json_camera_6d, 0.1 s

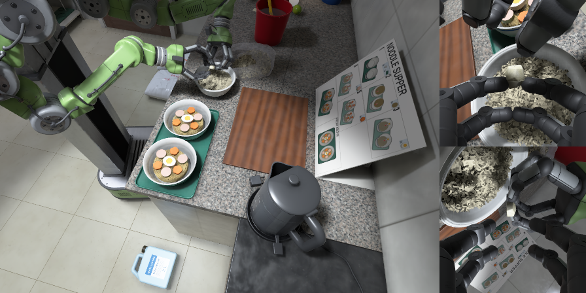R -50 -295 797, 88 -1 48, 13 -96 -26, 37, tips 18 -27 146, 18 27 146, -18 27 146, -18 -27 146. L -12 -298 864, -13 96 26, -82 -25 52, 12, tips 19 16 131, 18 -12 131, -18 -7 129, -18 7 129. Base. Camera 1488, 1 -52 -86
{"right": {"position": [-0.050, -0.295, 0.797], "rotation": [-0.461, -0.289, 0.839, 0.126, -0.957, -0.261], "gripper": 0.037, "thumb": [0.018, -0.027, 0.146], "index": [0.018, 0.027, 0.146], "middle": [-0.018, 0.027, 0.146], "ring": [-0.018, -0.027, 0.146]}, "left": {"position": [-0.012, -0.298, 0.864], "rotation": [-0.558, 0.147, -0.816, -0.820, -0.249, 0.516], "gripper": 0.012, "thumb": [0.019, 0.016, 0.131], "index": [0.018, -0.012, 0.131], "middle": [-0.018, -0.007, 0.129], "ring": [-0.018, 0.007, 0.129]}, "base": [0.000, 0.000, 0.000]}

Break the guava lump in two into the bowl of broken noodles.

{"right": {"position": [-0.045, -0.294, 0.802], "rotation": [-0.462, -0.288, 0.839, 0.126, -0.957, -0.260], "gripper": 0.033, "thumb": [0.018, -0.024, 0.146], "index": [0.018, 0.023, 0.146], "middle": [-0.018, 0.023, 0.146], "ring": [-0.018, -0.023, 0.146]}, "left": {"position": [-0.013, -0.298, 0.864], "rotation": [-0.558, 0.147, -0.817, -0.820, -0.249, 0.516], "gripper": 0.000, "thumb": [0.019, 0.013, 0.129], "index": [0.018, -0.006, 0.128], "middle": [-0.018, -0.007, 0.129], "ring": [-0.018, 0.007, 0.130]}, "base": [0.000, 0.000, 0.000]}
